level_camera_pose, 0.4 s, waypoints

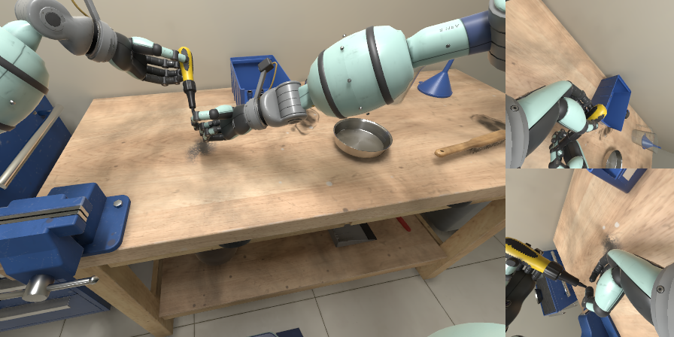R -137 289 434, -97 -7 -23, -19 80 57, 3, tips 17 34 106, 18 61 108, 7 43 74, -10 40 66. L -153 193 519, 94 23 25, 34 -70 -63, 20, tips 17 -36 125, 23 -71 126, 4 -69 128, -13 -64 122. Camera 1296, 0 70 71, 100 0 0
R466572358403493477481580557003t500500500i500500500m500500500r500500500 L462548380594523525534430437020t500500500i500500500m500500500r500500500

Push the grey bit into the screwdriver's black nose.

R466572359403494477481580557003 L462548380594523525534430437005t501472489i499515496m500511496r500502500
